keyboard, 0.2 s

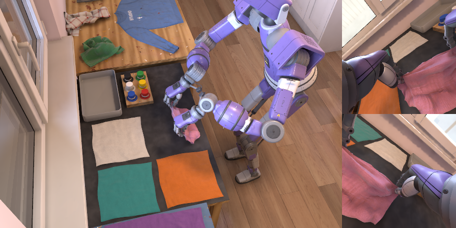R 4 1338 1135, -5 100 -1, -97 -5 -22, 0, tips 16 45 124, 21 59 126, 5 59 125, -13 53 122. L 39 1309 951, -6 100 -2, 98 6 21, 0, tips 15 -34 124, 21 -49 125, 3 -49 126, -13 -47 122. Base. Camera 1392, 0 78 63, 100 1 0

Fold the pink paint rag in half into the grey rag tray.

R> a11 f8 s3 l1 L> a15 f11 s3 i1 l1
